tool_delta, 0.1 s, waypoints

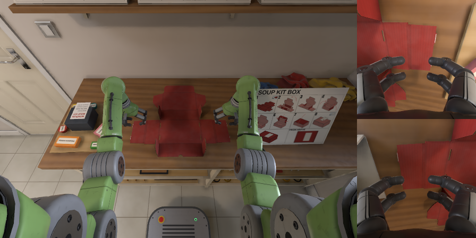R 239 671 450, -14 99 0, -99 -14 -1, 44, tips 18 -30 131, 18 29 131, -18 30 131, -18 -30 131. L -220 671 445, 14 99 0, -99 14 -1, 43, tips 18 30 131, 18 -29 130, -18 -29 130, -18 30 130. Base. Head 0 55. Camera 749, 0 82 57, 100 0 0

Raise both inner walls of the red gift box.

R518465559500500500501t500500500i500500500m500500500r500500500 L518534560500500500501t500500501i500500500m500500500r500500501 B500500500 E498499
